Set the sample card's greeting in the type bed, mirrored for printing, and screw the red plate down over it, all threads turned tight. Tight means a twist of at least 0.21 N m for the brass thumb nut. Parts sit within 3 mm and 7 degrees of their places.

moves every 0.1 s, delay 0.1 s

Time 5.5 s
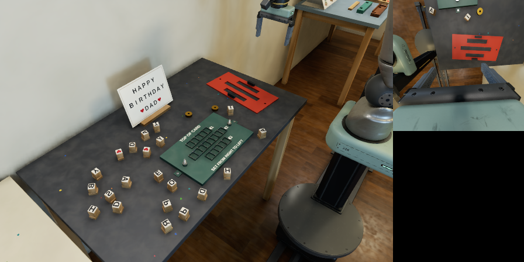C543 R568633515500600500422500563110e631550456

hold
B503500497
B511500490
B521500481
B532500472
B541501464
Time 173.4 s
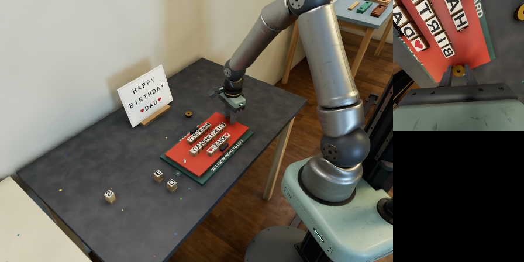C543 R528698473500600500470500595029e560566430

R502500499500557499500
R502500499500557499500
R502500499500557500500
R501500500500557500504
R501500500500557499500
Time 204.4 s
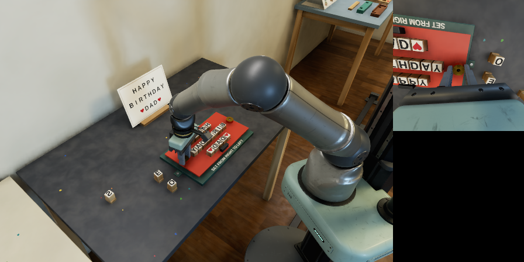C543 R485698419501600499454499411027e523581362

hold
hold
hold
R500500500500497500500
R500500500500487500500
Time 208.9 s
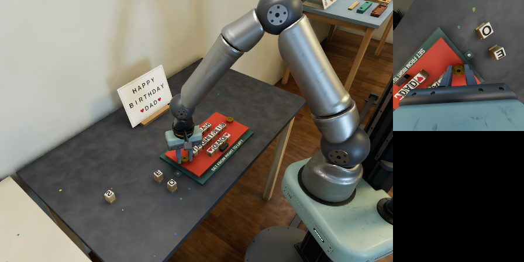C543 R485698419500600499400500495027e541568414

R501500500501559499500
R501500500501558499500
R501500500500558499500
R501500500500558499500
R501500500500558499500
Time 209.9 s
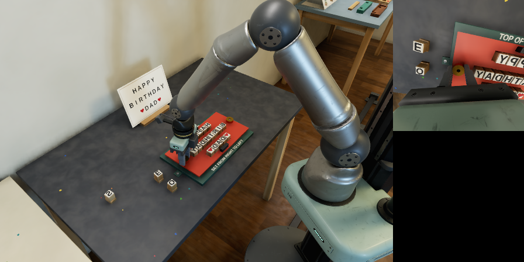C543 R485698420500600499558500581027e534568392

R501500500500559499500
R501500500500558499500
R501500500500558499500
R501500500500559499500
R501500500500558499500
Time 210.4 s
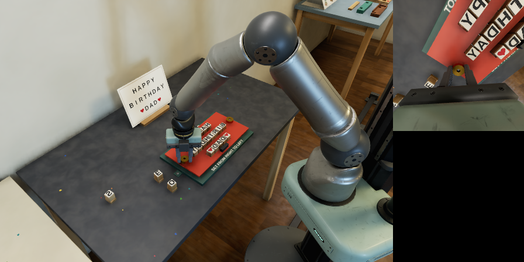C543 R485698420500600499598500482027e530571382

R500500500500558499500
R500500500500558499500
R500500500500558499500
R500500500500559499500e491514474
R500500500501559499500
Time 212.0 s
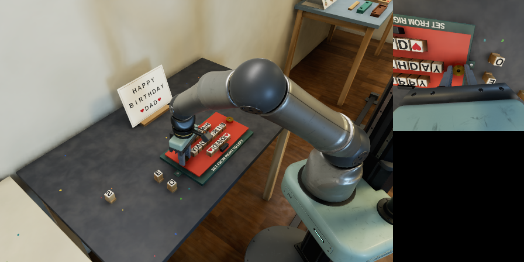C543 R485698419500600499454499411038e523582361

hold
R500500500500498500500
R500500500500487500500
R500500500500474500500
R500500500500459500500
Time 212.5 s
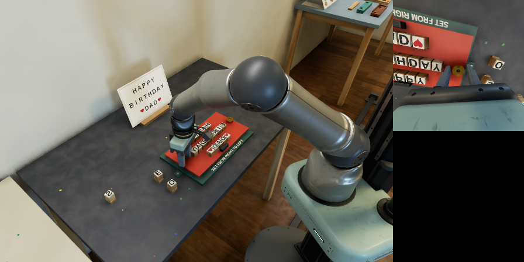C543 R485698419501600499473499404038e524581363

R500500500500448501500
R500500500500443501500
R500500500500441500500
R500500500500441500500
R500499500499442501500
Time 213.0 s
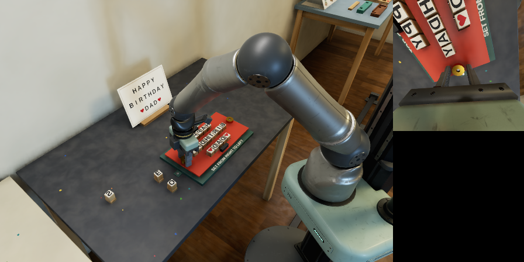C543 R485698419501600500572499430038e528574374

R500499500499442500500
R500500500500442500500
R500501500500442500500
R500500501499442501500
R500500500499441500500
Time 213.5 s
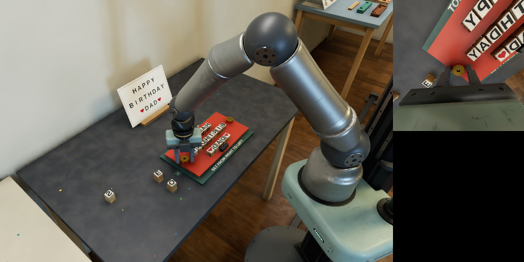C543 R485698419501600499594500534038e532570386

R500499500500441500500
R500500500500442501500
R501500500499442501500
R500500500499442500500
R500500500500441500500
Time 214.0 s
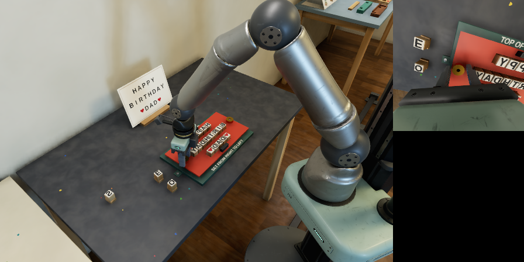C543 R485698419500600499510501599038e535568397

R500500500500442500500
R500500500500442500500
R500500500500442501500
R500500500499442501500
R501500500499442500500
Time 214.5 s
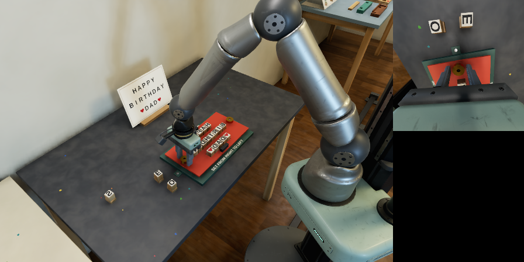C543 R485698419500600499415501553038e539568408

R500501500500441500500
R500500500500441501500
R500500500500442501500
R500500500500442500500
R500500500499444500500
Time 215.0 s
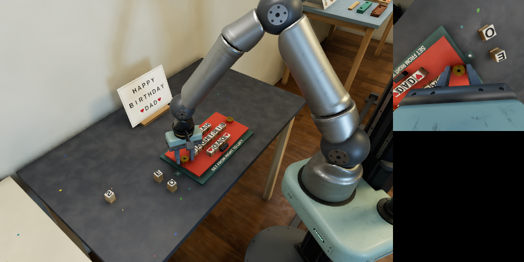C543 R485698419501600500416500446038e542569418

R500500500499454500500
R500500500500467501485
R500500500500483500500
R500500500500495500500
R500500500
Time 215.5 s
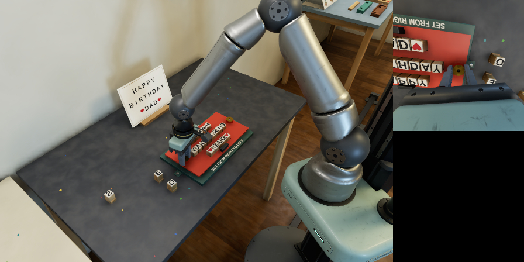C543 R485698419501600499455500411027e544571424

R500500500500503500500
R500500500500513500495
R500500500500526500500
R500500500500541500500
R500500500500553500500
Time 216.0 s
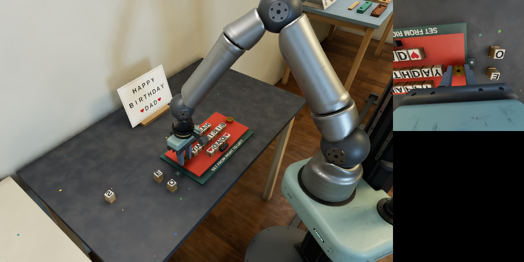C543 R485698419500600499424500435027e543570420

R500500500500557499500
R500500500500558499500
R500500500501559499500
R501500500501558499500
R501500500500558499500
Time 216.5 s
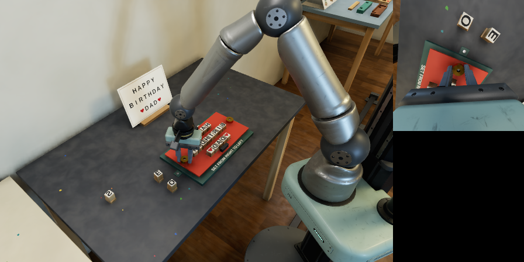C543 R485698419500600499408500539027e539568409

R501500500500558499500
R501500500500559499500
R501500500500559499500
R501500500500559499500
R501500500500558499500
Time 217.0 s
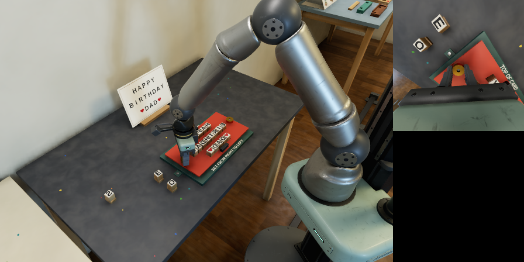C543 R485698419500600499495501600027e536567399

R501500500500558499500
R501500500500558499500
R501500500500558499500
R501500500500558499500
R501500500500559499500
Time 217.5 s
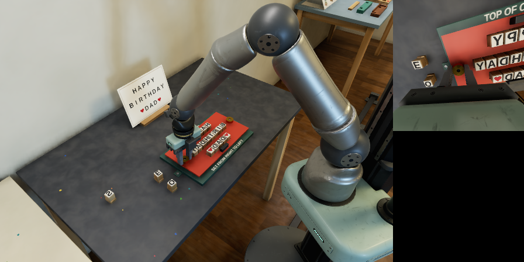C543 R485698420500600499588500548027e533569388

R501500500500558499500e490507476
R501501500500558499500
R501501499500558499500
R500501500500559499500
R500501500500559498500
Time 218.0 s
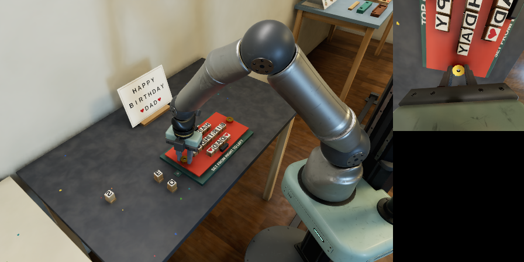C543 R485698420500600499581500441027e528573376

R500501500500558499500
R500501500501558499500
R500501500501558499500
R500501500500557499500
R500501500500546500500
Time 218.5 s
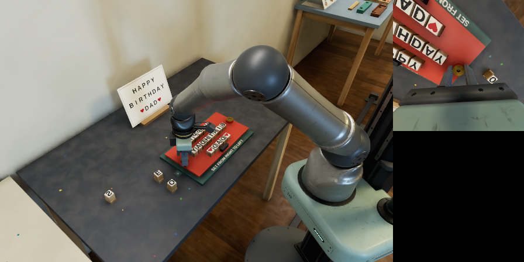C543 R485698419500600499484499401027e524580364

R500500500501533500500
R500500500501518499500
hold
R500500500500500500500
hold
hold
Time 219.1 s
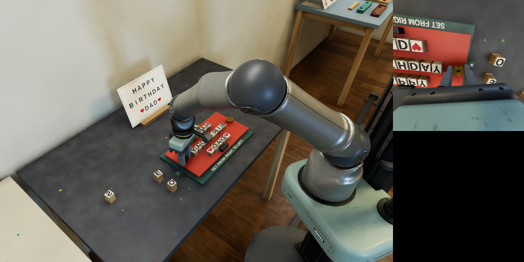C543 R485698419501600499454500411027e523582361

R500500500500500500511
hold
hold
hold
R500500500500498500500
R500500500500487500500
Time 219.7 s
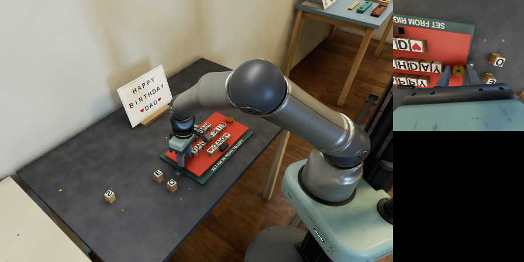C543 R485698419501600499455500411038e523582361

R500500500500474500500
R500500500499459501500
R500501500499447501500
R500500501500443500500
R500499500500442500500
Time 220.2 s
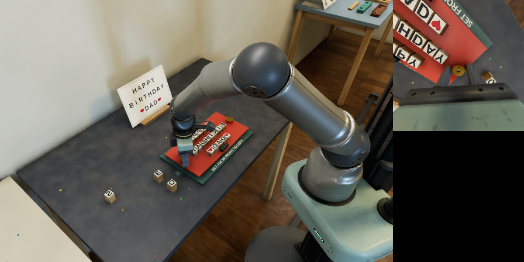C543 R485699420501600499534499406038e526576370

R500500499500442501500
R500500500500441501500
R500500500499441500500
R500500500499442500500
R500500500500442500500
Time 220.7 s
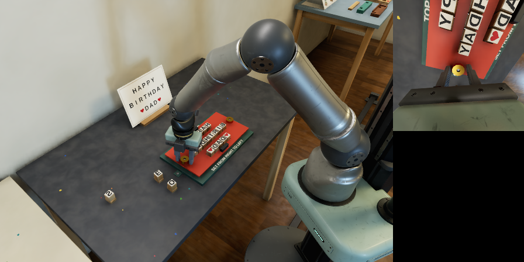C543 R485699419501600499599499490038e530571382

R500500500500442500500
R500500500499442501500
R500500500499442501500
R501499500500442500500
R500500500500441500500
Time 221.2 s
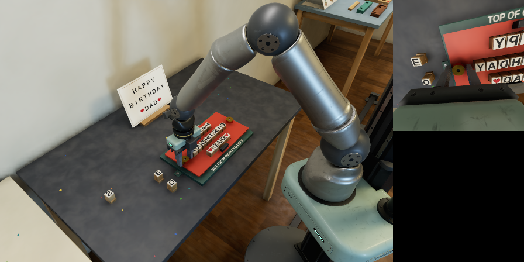C543 R485698419501600499553500585038e534568393

R500500500500441500500
R500500500500442501500
R500500500499442500500
R500500501499442500500
R500500500500442500500
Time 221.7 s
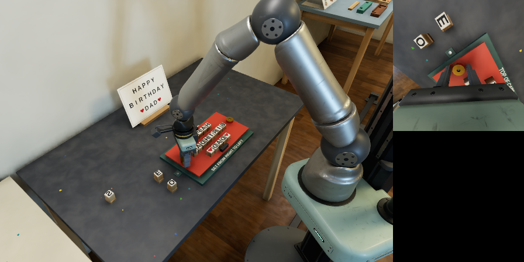C543 R485698420501600499446501584038e537568404

R501500499500442501500
R500500500499442501500
R500500501499442500500
R500500500500442500500
R500500499500442501500
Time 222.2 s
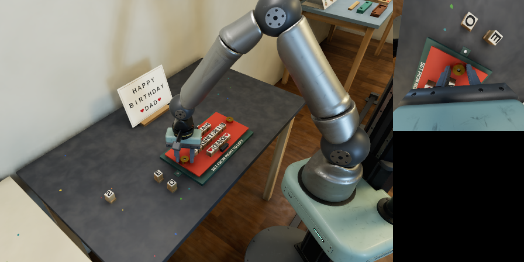C543 R485698419501600499401501488038e541568414

R500501500500442501500
R500501500500444500500
R500500500499454500500
R500500500499467500481
R500500500500483500500
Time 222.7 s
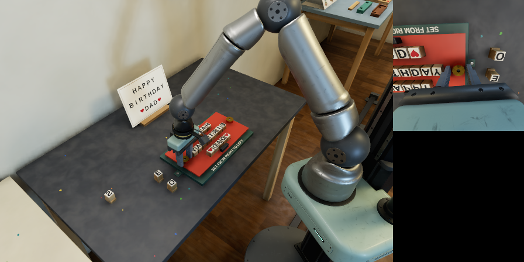C543 R485698419501600499450500413037e544571424

R500500500500495500500
hold
R500500500500502500500
R500500500500513500500
R500500500500526500490
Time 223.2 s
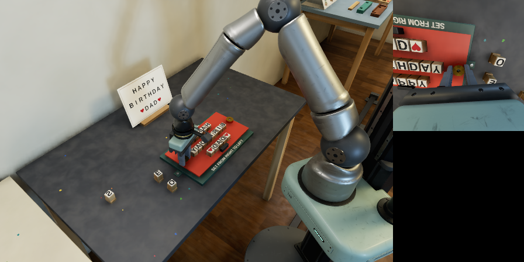C543 R485699419501600499447500415027e543571423

R500500500500541500500
R500500500501553500500
R500500500501557499500
R500500500500558499500
R500500500500558499500
